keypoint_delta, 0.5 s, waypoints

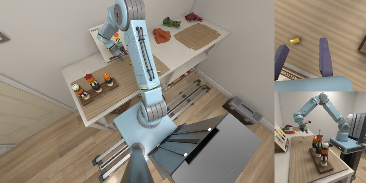R -117 527 563, 52 84 -18, -38 4 -92, 60. Camera 702, 0 89 46, 100 0 0

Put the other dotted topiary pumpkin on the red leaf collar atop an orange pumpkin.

R658554595500502491497498492
